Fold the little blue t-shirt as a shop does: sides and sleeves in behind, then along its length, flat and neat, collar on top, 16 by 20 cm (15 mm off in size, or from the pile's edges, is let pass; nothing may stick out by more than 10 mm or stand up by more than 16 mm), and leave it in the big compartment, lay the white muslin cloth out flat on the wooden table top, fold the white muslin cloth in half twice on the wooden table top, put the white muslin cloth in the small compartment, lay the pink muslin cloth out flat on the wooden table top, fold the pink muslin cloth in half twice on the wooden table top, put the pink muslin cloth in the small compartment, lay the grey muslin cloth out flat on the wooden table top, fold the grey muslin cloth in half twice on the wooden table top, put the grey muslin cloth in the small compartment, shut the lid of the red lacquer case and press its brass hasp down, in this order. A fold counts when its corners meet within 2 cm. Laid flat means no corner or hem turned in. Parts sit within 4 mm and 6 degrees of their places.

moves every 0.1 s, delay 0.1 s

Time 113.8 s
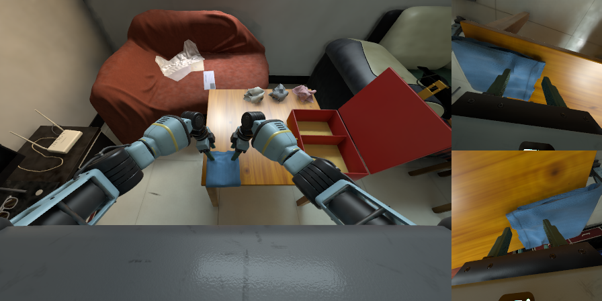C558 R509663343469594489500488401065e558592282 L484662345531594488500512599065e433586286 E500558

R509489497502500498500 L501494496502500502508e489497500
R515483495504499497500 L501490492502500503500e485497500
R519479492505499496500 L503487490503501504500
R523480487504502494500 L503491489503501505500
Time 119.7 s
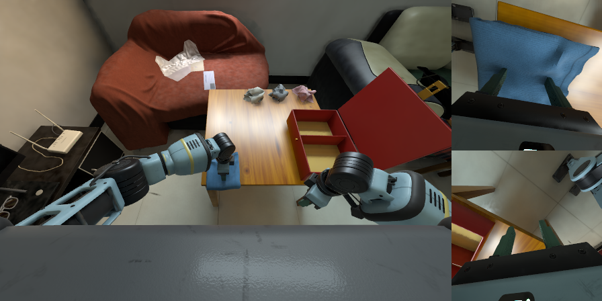C558 R570636283500600500429500429050e629588234 L497669324500600500500500600079e436592283 E500558

Le498498501
hold
hold
hold
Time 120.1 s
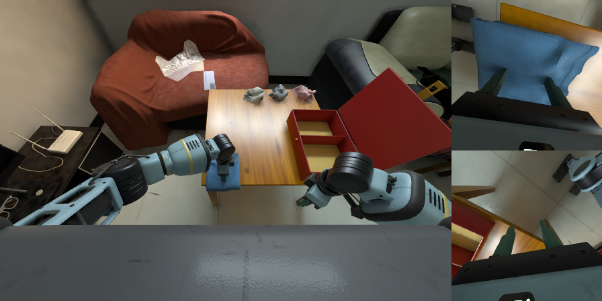C558 R570636283500600500429500429050e629588234 L497669324500600500500500600079e436591283 E500558

L500494499
L500485499
L500476499
L500473498501500500500
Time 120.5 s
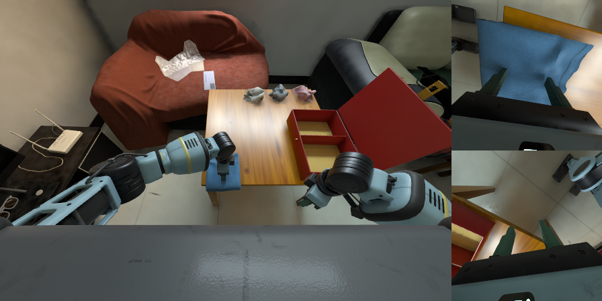C558 R570636283500600500429500429050e629588234 L497663323500600500500500600079e433589284 E500558

L500478495507500500500
R501500500 L499485491513500500497
L499489484516500500500
L499490480516500500495
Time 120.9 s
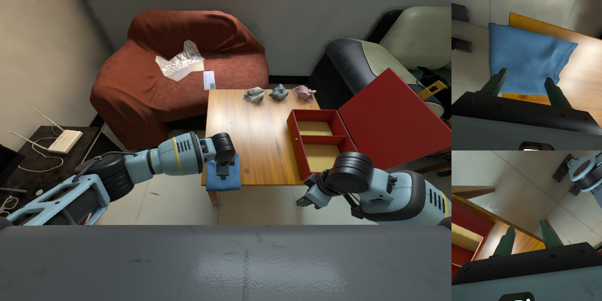C558 R570636283500600500429500429050e629588234 L497655319500599517500483599076e425589284 E500558

L500491475516500500500
L500493473516500500500e489506493
L500495474516500500500
L499496475516500500497
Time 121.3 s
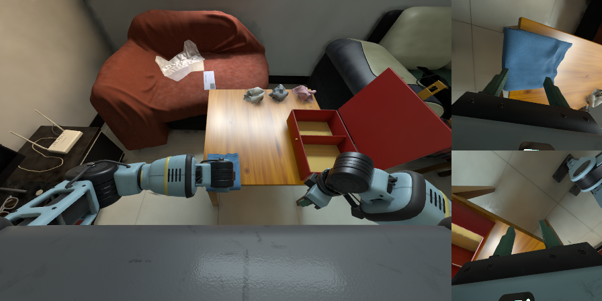C558 R570636283500600500429500429050e629588234 L497652308500591541500459591073e420592280 E500558

L499498477516500500500
L500499481516500500500
L501501484516500500500
L501503486516500500500
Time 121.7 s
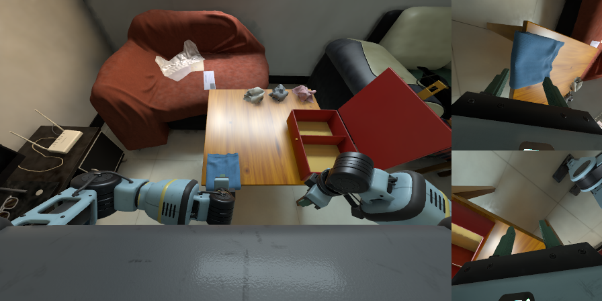C558 R570636283500600500429500429050e629588234 L496651299500578562500438578070e421597276 E500558

L500506486516500500500
L500508487516500500500e510511491
L500510488516499500500
L501512489516499500500
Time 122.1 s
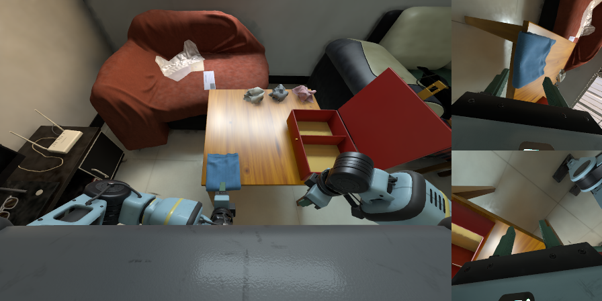C558 R570636283500600500429500429050e629588234 L497655294500561579500421561070e425603271 E500558

L501513490516500500500
L501513492516500500500e511515482
L500513494516500500500e508517477
L500513496516500500500e507517475
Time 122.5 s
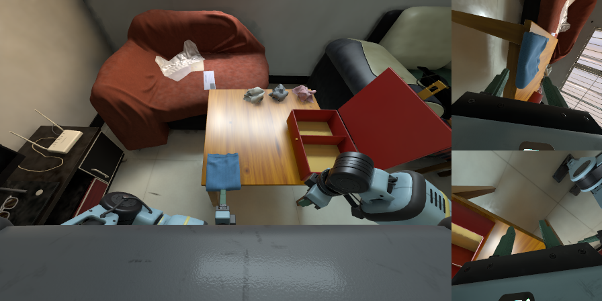C558 R570636283500600500429500429050e629588234 L497660290500539592500408539070e429610263 E500558

L500514499516500500500e508516475
L501514502516500500500e511514475
L500515505516500500500e513512477
L500515506514500500500e516509481
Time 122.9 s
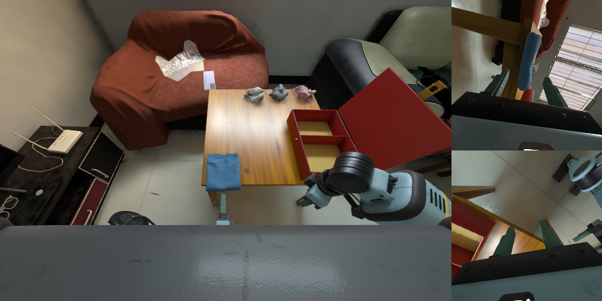C558 R570636283500600500429500429050e629588234 L497666291500515599500401515070e434616252 E500558

L500512505510500500500e516505488
L500508504507501500500
L500505502
L500502500501500500500
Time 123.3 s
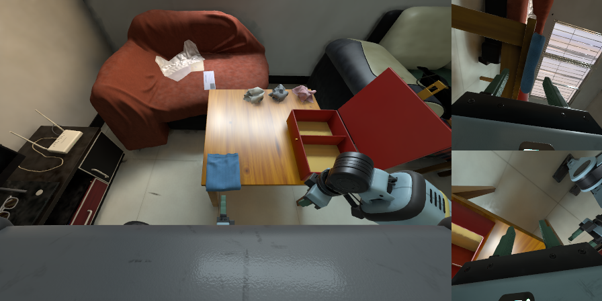C558 R570636283500600500429500429050e629588234 L497670293501503600500400503070e440618248 E500558

L500500500
hold
L500500501
L500500503
L500500507
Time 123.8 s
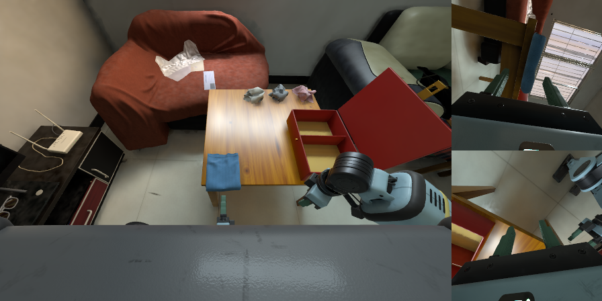C558 R570636283500600500429500429050e629588234 L497670293500503600500400503070e440617248 E500558

L499500512
L500500516
L500500518
L500500518
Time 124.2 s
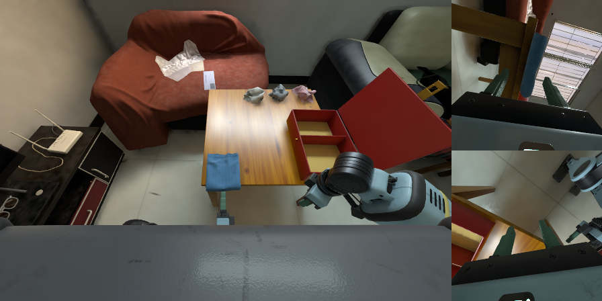C558 R570636283500600500429500429050e629588234 L497670299500503600500400503070e440617250 E500558

L499500518
L500500517
L500500513
L500500508
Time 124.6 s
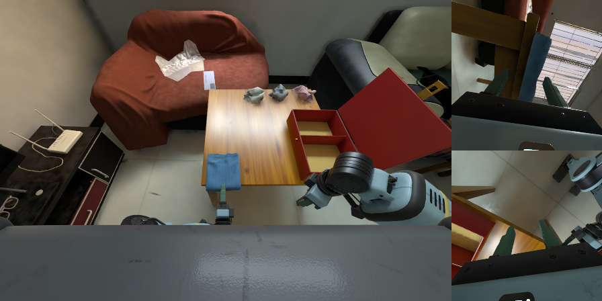C558 R570636283500600500429500429050e629588234 L497670306500503600500400503070e441615253 E500558

L500500504
hold
hold
L500500500500500500476
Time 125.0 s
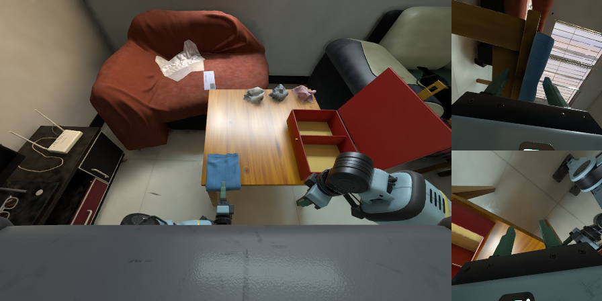C558 R570636283500600500429500429050e629588234 L497670308500503600500400503070e441615253 E500558

hold
hold
hold
L500500500500500500477
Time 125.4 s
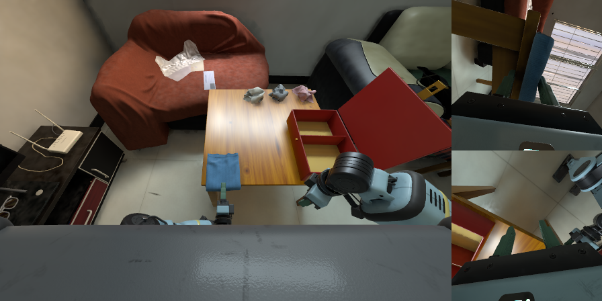C558 R570636283500600500429500429050e629588234 L497670308500503600500400503046e441615253 E500558

hold
hold
hold
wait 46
L500500500500500500490
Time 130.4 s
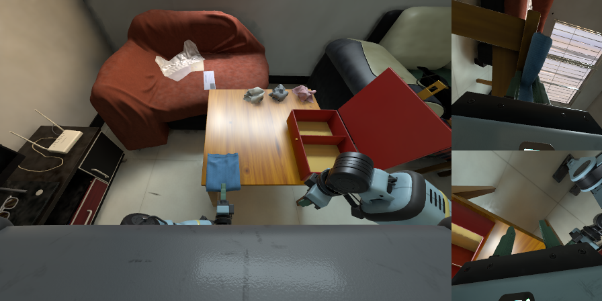C558 R570636283500600500429500429050e629588234 L497670308500503600500400503024e441615253 E500558

L500500500500500500490
L500500500500500500493
L500500500500500500493
hold
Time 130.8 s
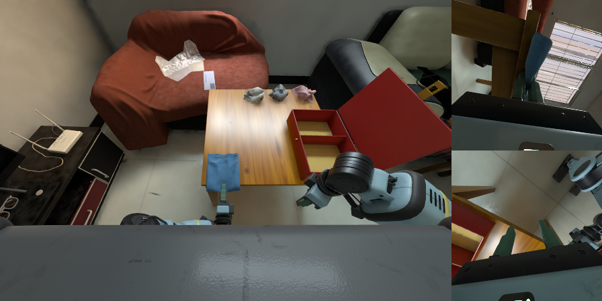C558 R570636283500600500429500429050e629588234 L497670308500503600500400503008e441615253 E500558

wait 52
L500497500497500500500
L500494500495500500500
L500489501493500500500e485494513
L500485501490500500500e481491516
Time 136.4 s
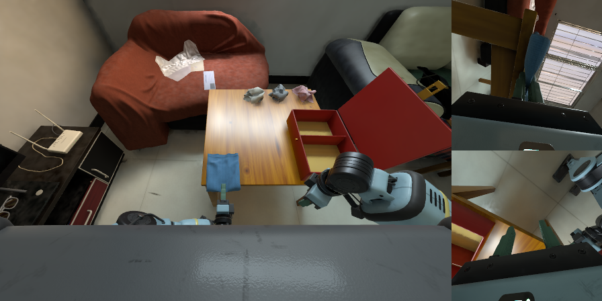C558 R570636283500600500429500429050e629588234 L497668308500510600500400510007e437614256 E500558

L500484502489500500500
L499484503488500500500
L500483503488500500500
L500483503488500500500
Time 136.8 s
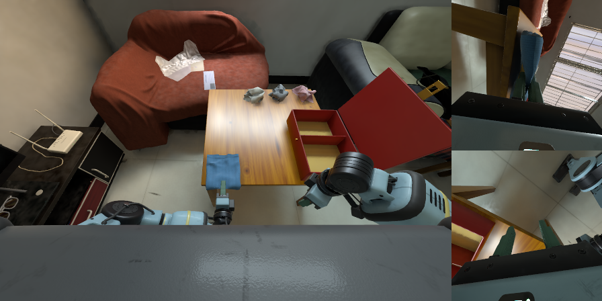C558 R570636283500600500429500429050e629588234 L497661309500528596500404528007e428610262 E500558

L500484503488500500500
L500485504488500500500
L500485505489500500500
L500485505488500500500e492489513
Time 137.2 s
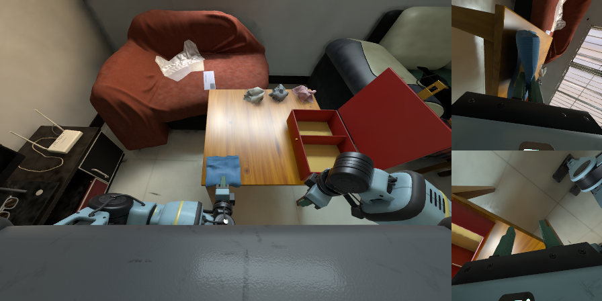C558 R570636283500600500429500429050e629588234 L497654310500545589500411545007e423606266 E500558

L500486506488500500500
L500486506488500501500
L500487506488500501500
L500487506488500500500
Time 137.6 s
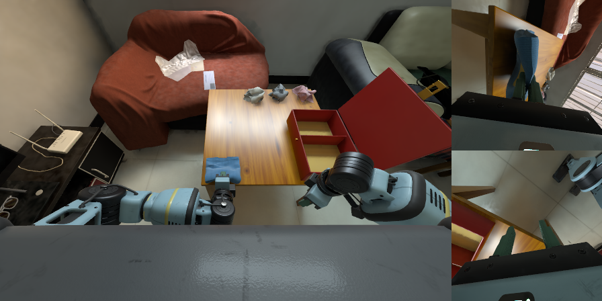C558 R570636283500600500429500429050e629588234 L497647313500561579500421561007e421602271 E500558

L500488507488500500500
L500488508488500500500
L500489509488500500500
L500489509487500500500
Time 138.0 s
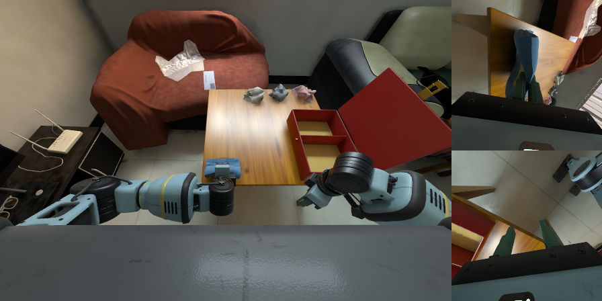C558 R570636283500600500429500429050e629588234 L497642316500575567500433575007e420598275 E500558

L499489509487500500500
L500489508488500500500
L500489508488500500500e503487512
L500488508488500500500
